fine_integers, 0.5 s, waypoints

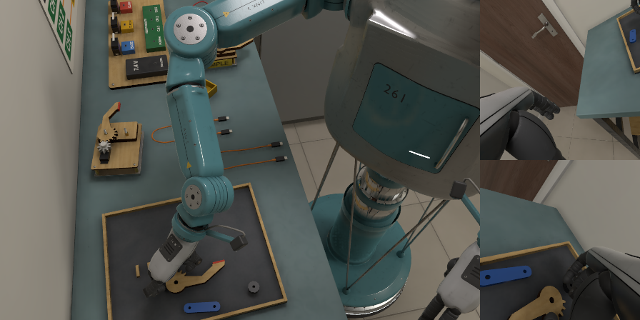R 604 -203 27, 0 0 -100, 98 -22 0, 31, tips 16 15 108, 16 79 109, 6 44 74. L 393 194 150, 0 0 -100, -100 0 0, 96, tips 15 12 123, 21 -106 124, 4 -106 125. Base. Camera 742 67 814, -46 -36 -81, -62 79 0
60361,-20336,2704,24502,19632,-22,3144,1626,1492,10808,1581,7898,10881,645,4374,7381,39295,19416,14977,-22217,22211,2,9600,1521,1199,12310,2118,-10567,12424,410,-10620,12530,0,0,0

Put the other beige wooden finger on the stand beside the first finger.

60337,-20448,190,24492,19623,29,3189,1617,1490,10801,1507,7944,10850,646,4369,7329,39286,19407,14987,-22217,22214,-3,9600,1521,1199,12310,2118,-10567,12424,410,-10620,12529,9,6,1
